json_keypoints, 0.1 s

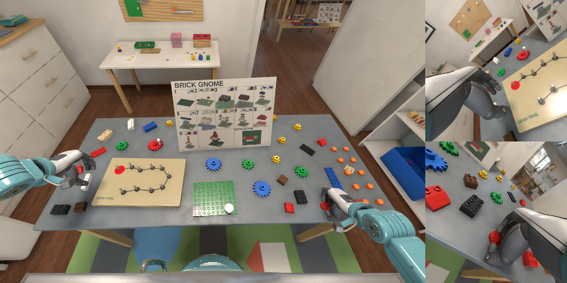R 336 -412 -4, 1 0 -100, 99 -10 1, 17, tips 16 23 107, 17 68 107, 6 43 75. L 390 400 145, 1 0 -100, -99 -15 -1, 38, tips 15 -20 124, 24 -73 125, 6 -73 125. Base. Head 0 52. Camera 138 0 633, 62 0 -78, 0 -100 0
{"right": {"points": [335.0, -412.1, 115.8, 317.2, -410.2, -4.4, 354.4, -414.1, -4.1], "thumb": [16.5, 22.9, 106.6], "index": [17.2, 67.5, 107.5], "middle": [6.4, 43.2, 74.7]}, "left": {"points": [389.0, 399.7, 264.6, 361.0, 395.7, 144.4, 418.6, 404.4, 144.8], "thumb": [14.6, -19.9, 123.9], "index": [23.6, -73.0, 125.5], "middle": [6.2, -73.4, 125.4]}, "base": [0.0, 0.0, 0.000], "head": [0.000, 0.901]}

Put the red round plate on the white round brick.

{"right": {"points": [334.9, -412.1, 114.9, 318.1, -410.3, -5.2, 352.9, -413.9, -5.0], "thumb": [17.0, 24.4, 106.1], "index": [17.2, 64.9, 106.3], "middle": [6.4, 43.2, 72.7]}, "left": {"points": [389.1, 399.6, 264.5, 360.9, 395.6, 144.3, 418.9, 404.3, 144.8], "thumb": [14.7, -19.7, 124.0], "index": [23.6, -73.1, 125.4], "middle": [6.1, -74.0, 125.4]}, "base": [0.1, -0.2, 0.000]}
